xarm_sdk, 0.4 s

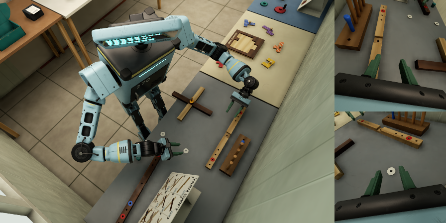R 452 -102 77, 36 74 -57, 90 -44 1, 42. L 498 290 84, 12 -77 -62, -99 -16 0, 46. Base. Camera 764 -405 1240, -40 31 -86, 66 75 -4
right.set_servo_cartesian([452.1, -101.9, 77.1, 179.2, -55.2, 64.8])
right.set_gripper_position(323)
left.set_servo_cartesian([497.9, 289.6, 84.4, -179.7, -51.5, -81.2])
left.set_gripper_position(354)
base.move(0.0, 0.0, 0.0)

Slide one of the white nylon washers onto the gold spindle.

right.set_servo_cartesian([451.5, -101.5, 77.1, 179.3, -55.1, 64.7])
left.set_servo_cartesian([545.0, 260.7, 87.6, -179.5, -50.5, -76.6])
